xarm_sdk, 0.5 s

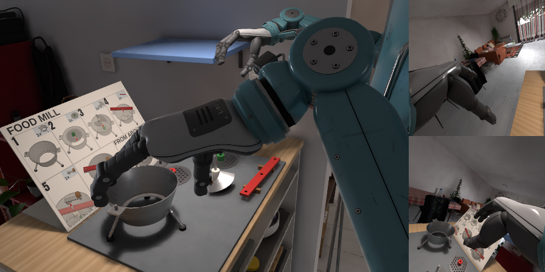R 394 -411 344, 32 56 -76, 78 29 55, 54, tips 15 13 125, 21 81 126, 4 81 125. L 366 155 341, 47 -11 -88, -73 -61 -31, 96, tips 15 12 123, 21 -106 124, 4 -106 125. Base. Camera 214 429 550, 28 -86 -43, -96 -28 -6
right.set_servo_cartesian([394.0, -410.9, 344.2, 144.2, -20.1, 124.5])
right.set_gripper_position(477)
right.move_thumb(15.0, 12.5, 124.5)
right.move_index(21.1, 81.3, 125.7)
right.move_middle(4.2, 81.5, 125.4)
left.set_servo_cartesian([365.6, 155.4, 341.5, -160.6, -21.8, -57.2])
left.set_gripper_position(850)
left.move_thumb(15.1, 11.9, 123.1)
left.move_index(21.2, -105.6, 124.3)
left.move_middle(4.1, -106.1, 125.3)
base.move(0.0, 0.0, 0.0)

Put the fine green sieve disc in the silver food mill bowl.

right.set_servo_cartesian([406.4, -428.6, 320.6, 152.8, -2.5, 130.9])
right.set_gripper_position(482)
right.move_thumb(15.1, 12.1, 124.5)
right.move_index(21.1, 81.5, 125.7)
right.move_middle(4.2, 81.7, 125.4)
base.move(-0.2, 0.2, 0.0)
